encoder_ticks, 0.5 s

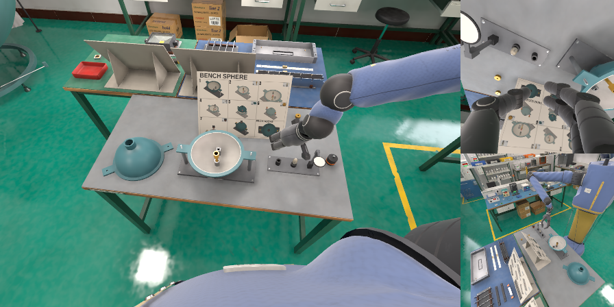R joints 99 65 -128 137 -51 -44 57, 587 -342 194, 48 0 -88, -1 100 -1, 24, tips 0 -24 176, 15 22 178, -15 23 178. Torso joints 866. Head -13 55. Camera 125 -24 870, 55 -13 -82, -23 -97 0
3178,2793,593,3603,1471,1550,2699,24,0,-24,176,15,22,178,-15,23,178,866,1896,2675

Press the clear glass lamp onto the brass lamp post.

3129,2814,655,3449,1371,1821,2538,24,0,-24,176,15,23,178,-15,23,178,869,1896,2675
